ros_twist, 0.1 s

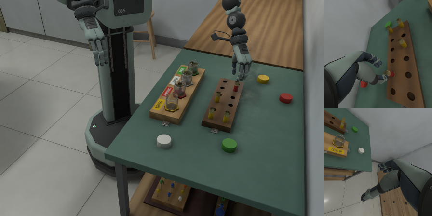R 492 -264 231, 0 0 -100, 100 0 0, 81, tips 13 -10 103, 18 89 104, 3 90 105, -11 90 102. L 627 227 98, -1 0 -100, -98 18 1, 32, tips 13 -17 105, 20 -62 106, 6 -62 106, -9 -34 56. Base. Camera 1320 -500 667, -69 39 -61, 48 88 3

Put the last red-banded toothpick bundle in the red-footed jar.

right_twist: {linear: {x: 0.000, y: 0.000, z: 0.000}, angular: {x: 0.00, y: 0.00, z: 0.00}}
right_gripper: {position: 0.081}
right_thumb: {thumb_x: 0.000, thumb_y: 0.000, thumb_z: 0.000}
right_index: {index_x: 0.000, index_y: 0.000, index_z: 0.000}
right_middle: {middle_x: 0.000, middle_y: 0.000, middle_z: 0.000}
right_ring: {ring_x: 0.000, ring_y: 0.000, ring_z: 0.000}
left_twist: {linear: {x: 0.004, y: 0.017, z: -0.038}, angular: {x: 0.00, y: 0.00, z: 0.00}}
left_gripper: {position: 0.032}
left_thumb: {thumb_x: 0.000, thumb_y: 0.000, thumb_z: 0.000}
left_index: {index_x: 0.000, index_y: 0.000, index_z: 0.000}
left_middle: {middle_x: 0.000, middle_y: 0.000, middle_z: 0.000}
left_ring: {ring_x: 0.000, ring_y: 0.000, ring_z: 0.000}
cmd_vel: {linear: {x: 0.000, y: 0.000}, angular: {z: 0.00}}
